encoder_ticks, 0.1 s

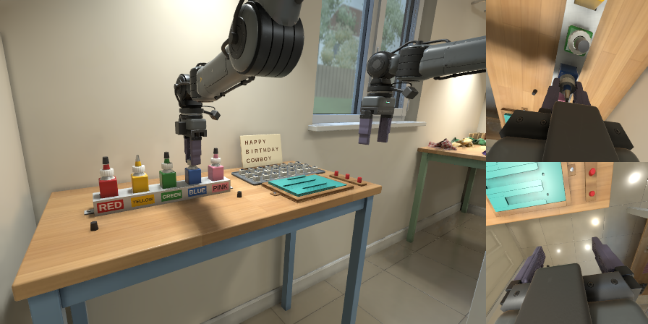R joints -38 -1 2 131 -2 -93 0, 219 -250 180, 0 0 -100, 0 -100 0, 94. L joints 15 -2 -6 73 11 -88 87, 512 207 110, 0 0 -100, 100 2 0, 29. Torso joints 693. Base. Camera -165 485 269, 81 -55 -22, -56 -83 2
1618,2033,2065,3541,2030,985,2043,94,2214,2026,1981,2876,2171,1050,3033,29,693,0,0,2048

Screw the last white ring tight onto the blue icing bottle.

1618,2033,2065,3541,2030,985,2043,94,2213,2028,1984,2878,2142,1049,2996,22,693,0,0,2048
